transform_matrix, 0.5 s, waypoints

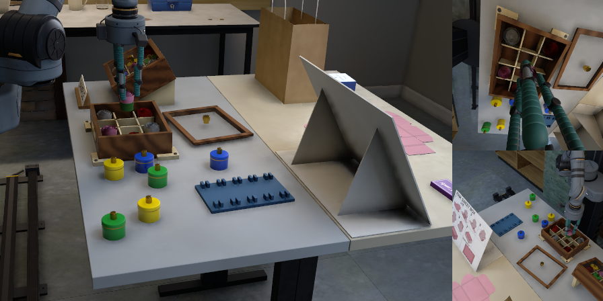R 414 229 932, 0 0 -100, 49 87 0, 37. Base. Camera 231 -1197 1435, 28 86 -42, 96 -29 5
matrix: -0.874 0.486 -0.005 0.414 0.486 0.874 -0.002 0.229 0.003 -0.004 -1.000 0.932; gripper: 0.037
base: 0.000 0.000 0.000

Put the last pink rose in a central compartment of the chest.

matrix: -0.870 0.494 0.003 0.415 0.494 0.870 0.007 0.227 0.001 0.008 -1.000 0.910; gripper: 0.036
